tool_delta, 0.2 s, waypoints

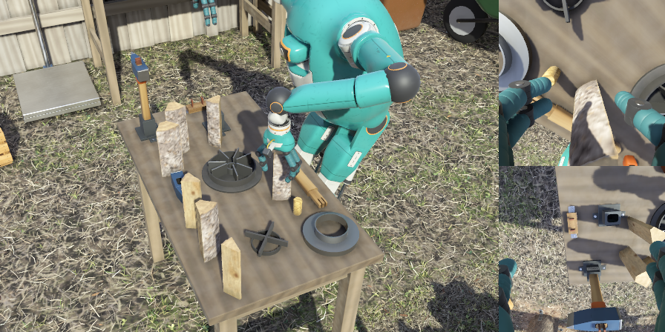R -157 767 1738, 0 100 -1, 40 -1 -91, 126, tips 0 -75 146, 12 74 147, -12 74 147. L 74 1005 1202, 0 100 0, -86 0 51, 62, tips 0 42 145, 12 -38 146, -12 -38 146. Base. Camera 1879, 0 63 77, 100 1 0

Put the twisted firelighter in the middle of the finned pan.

R500500500500500500500 L481458526500500492500t500499500i500498500m500498500 B500500500
